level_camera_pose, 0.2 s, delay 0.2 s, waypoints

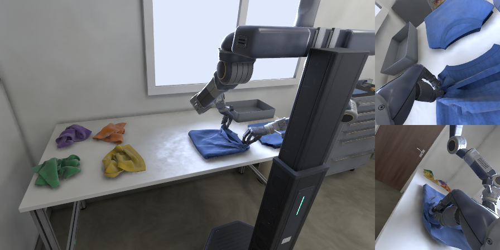R 373 641 1030, -52 85 -7, -84 -52 -11, 0, tips 15 44 123, 22 50 126, 5 54 126, -12 47 122, -28 49 109. L 282 639 1230, -13 99 -8, -83 -15 -54, 0, tips 16 -37 125, 22 -51 126, 8 -50 125, -13 -47 122, -27 -49 109. Base. Camera 1491, 2 46 89, 100 -4 0
R593660507448585493416448489000t500500500i500500500m500500500r500500500l500500500 L570660558487599492417485446000t500500500i500500500m500500500r500500500l500500500 B500500500

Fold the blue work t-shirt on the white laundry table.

R595662508451587493414450489000t507540474i496476487m500486492 L572662558488599493417486447000t506453472i497527486m497511494r500499500
